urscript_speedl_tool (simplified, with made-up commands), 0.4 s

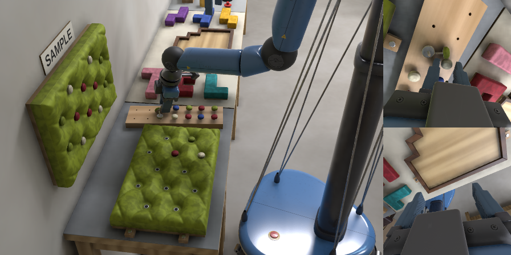R 67 668 1594, 0 100 0, 40 0 92, 94. L -119 839 1168, -20 95 24, -20 -28 94, 29. Base. Camera 886, -2 63 78, 100 3 0

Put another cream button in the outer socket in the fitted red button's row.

right: speedl(in_tool([0.000, 0.000, 0.000, 0.00, 0.00, 0.00]), a=5)
right: rq_move(0)
left: speedl(in_tool([0.000, -0.001, 0.006, 0.00, 0.00, 0.00]), a=5)
left: rq_move(176)
set_base([0.000, 0.000, 0.000])
